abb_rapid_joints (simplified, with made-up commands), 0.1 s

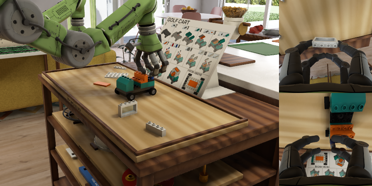R joints -14 14 34 70 124 141 44, 586 -83 102, 15 1 -99, -8 100 0, 27, tips 19 -21 131, 18 21 131, -18 23 132, -18 -21 131. L joints 26 3 53 55 123 144 81, 500 402 77, 0 0 -100, -96 28 0, 56, tips 18 35 146, 18 -38 146, -18 -5 139, -18 5 139. Torso joints 761. Base. Camera -14 -950 404, 50 80 -34, 85 -53 1
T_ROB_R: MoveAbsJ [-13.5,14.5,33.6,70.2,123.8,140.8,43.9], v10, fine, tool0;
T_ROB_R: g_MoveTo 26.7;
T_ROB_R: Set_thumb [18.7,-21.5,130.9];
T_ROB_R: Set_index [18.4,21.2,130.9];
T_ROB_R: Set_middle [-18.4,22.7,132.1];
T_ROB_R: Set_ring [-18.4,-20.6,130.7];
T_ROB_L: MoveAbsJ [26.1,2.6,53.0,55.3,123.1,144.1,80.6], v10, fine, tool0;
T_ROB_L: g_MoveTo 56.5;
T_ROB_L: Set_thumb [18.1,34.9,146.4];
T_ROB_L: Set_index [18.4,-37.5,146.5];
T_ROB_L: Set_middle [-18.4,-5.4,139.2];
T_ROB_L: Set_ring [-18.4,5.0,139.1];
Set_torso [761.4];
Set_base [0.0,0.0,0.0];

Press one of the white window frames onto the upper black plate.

T_ROB_R: MoveAbsJ [-13.5,14.4,33.7,70.2,123.7,141.0,43.8], v10, fine, tool0;
T_ROB_R: g_MoveTo 26.4;
T_ROB_R: Set_thumb [18.7,-22.3,130.9];
T_ROB_R: Set_index [18.4,21.3,130.7];
T_ROB_R: Set_middle [-18.4,22.2,131.4];
T_ROB_R: Set_ring [-18.4,-20.7,130.3];
T_ROB_L: MoveAbsJ [25.8,2.4,54.0,55.0,122.4,145.0,80.1], v40, fine, tool0;
T_ROB_L: g_MoveTo 42.0;
T_ROB_L: Set_thumb [18.2,-2.1,132.6];
T_ROB_L: Set_index [18.4,13.6,124.7];
T_ROB_L: Set_middle [-18.4,10.6,130.4];
T_ROB_L: Set_ring [-18.4,-10.9,130.4];
Set_base [-0.2,0.1,0.0];
